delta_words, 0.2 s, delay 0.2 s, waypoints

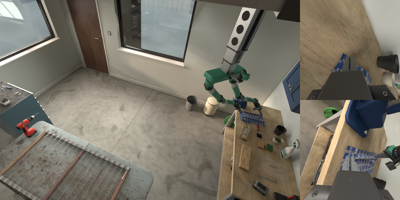R 1389 1661 1490, 69 72 3, 72 -69 -7, 4. L 1671 1661 1432, 55 72 -43, 35 -66 -66, 2. Base. Camera 2569, 2 70 71, 100 -3 0

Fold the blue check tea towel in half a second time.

R right 1 down 1 away 2 tipaway 0 open 8 L right 3 away 6 tipaway 0 open 14 B500500500
